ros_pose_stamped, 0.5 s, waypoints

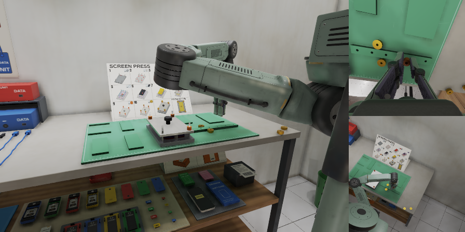R 628 9 80, 1 0 -100, 20 -98 1, 13. Base. Camera -40 462 284, 90 -33 -28, -34 -94 1
pose: {position: {x: 0.6282, y: 0.0085, z: 0.0802}, orientation: {x: 0.995, y: 0.098, z: 0.003, w: 0.002}}
gripper: {position: 0.0131}
base: {forward: 0.0000, left: 0.0000, turn_left: 0.000}

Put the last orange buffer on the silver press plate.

pose: {position: {x: 0.5642, y: 0.1964, z: 0.1171}, orientation: {x: 0.985, y: 0.173, z: -0.002, w: -0.003}}
gripper: {position: 0.0085}
base: {forward: 0.0001, left: 0.0000, turn_left: 0.000}
